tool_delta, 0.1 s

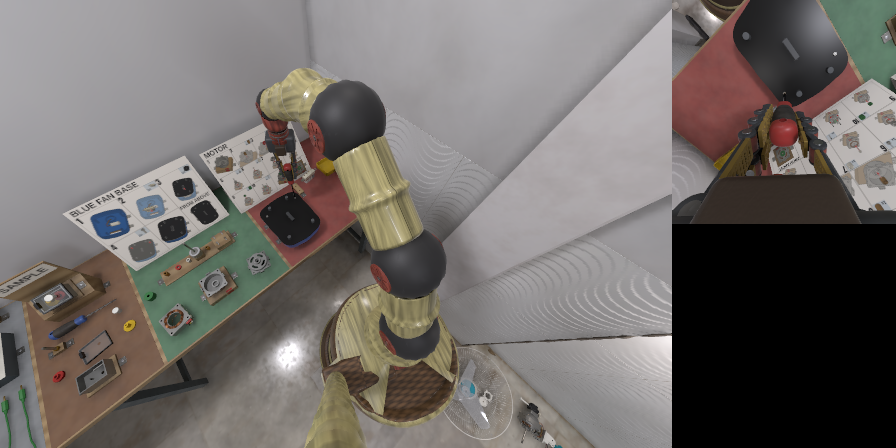R -182 660 612, 0 100 2, -100 0 -8, 30. Camera 1705, 0 87 50, 100 0 0

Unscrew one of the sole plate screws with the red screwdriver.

R502500498500502500471
